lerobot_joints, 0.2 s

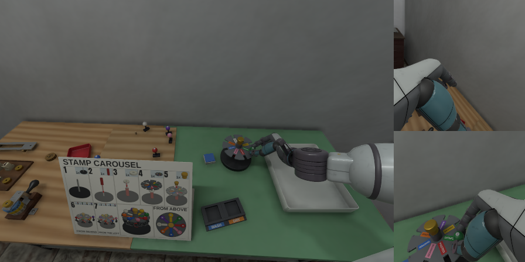R joints 20 86 -37 132 3 -46 143, 555 -364 120, 44 49 -75, 72 -69 -3, 9, tips 21 37 153, 23 78 155, 9 55 79. L joints 29 61 42 127 70 -94 82, 537 504 559, 54 -55 -64, -69 -72 5, 83, tips 21 14 152, 22 -126 154, 8 -54 93. Torso joints 505. Base. Head -13 45. Camera 178 -18 677, 69 -16 -71, -22 -97 0
{"right_j1.pos": 20.5, "right_j2.pos": 86.3, "right_j3.pos": -36.8, "right_j4.pos": 132.5, "right_j5.pos": 3.0, "right_j6.pos": -46.4, "right_j7.pos": 143.0, "right_grip.pos": 8, "right_thumb_x.pos": 21.2, "right_thumb_y.pos": 37.2, "right_thumb_z.pos": 152.8, "right_index_x.pos": 23.3, "right_index_y.pos": 78.2, "right_index_z.pos": 154.7, "right_middle_x.pos": 9.0, "right_middle_y.pos": 55.2, "right_middle_z.pos": 79.1, "left_j1.pos": 29.4, "left_j2.pos": 61.4, "left_j3.pos": 41.8, "left_j4.pos": 127.4, "left_j5.pos": 69.7, "left_j6.pos": -94.1, "left_j7.pos": 81.8, "left_grip.pos": 70, "left_thumb_x.pos": 21.4, "left_thumb_y.pos": 13.7, "left_thumb_z.pos": 151.9, "left_index_x.pos": 21.8, "left_index_y.pos": -125.5, "left_index_z.pos": 154.1, "left_middle_x.pos": 8.2, "left_middle_y.pos": -54.2, "left_middle_z.pos": 93.4, "t1.pos": 505.4, "forward.pos": 0.0, "left.pos": 0.0, "turn_left.pos": 0.0, "pan.pos": -12.9, "tilt.pos": 45.0}

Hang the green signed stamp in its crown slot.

{"right_j1.pos": 20.5, "right_j2.pos": 86.4, "right_j3.pos": -36.8, "right_j4.pos": 132.5, "right_j5.pos": 3.0, "right_j6.pos": -46.4, "right_j7.pos": 143.1, "right_grip.pos": 9, "right_thumb_x.pos": 21.1, "right_thumb_y.pos": 35.6, "right_thumb_z.pos": 152.8, "right_index_x.pos": 23.3, "right_index_y.pos": 79.9, "right_index_z.pos": 154.7, "right_middle_x.pos": 9.0, "right_middle_y.pos": 55.3, "right_middle_z.pos": 79.0, "left_j1.pos": 29.4, "left_j2.pos": 61.4, "left_j3.pos": 41.8, "left_j4.pos": 127.4, "left_j5.pos": 69.7, "left_j6.pos": -94.1, "left_j7.pos": 81.8, "left_grip.pos": 70, "left_thumb_x.pos": 21.3, "left_thumb_y.pos": 13.5, "left_thumb_z.pos": 151.9, "left_index_x.pos": 21.6, "left_index_y.pos": -129.5, "left_index_z.pos": 152.5, "left_middle_x.pos": 8.2, "left_middle_y.pos": -54.2, "left_middle_z.pos": 93.3, "t1.pos": 505.4, "forward.pos": 0.1, "left.pos": 0.1, "turn_left.pos": 0.0, "pan.pos": -12.9, "tilt.pos": 45.0}
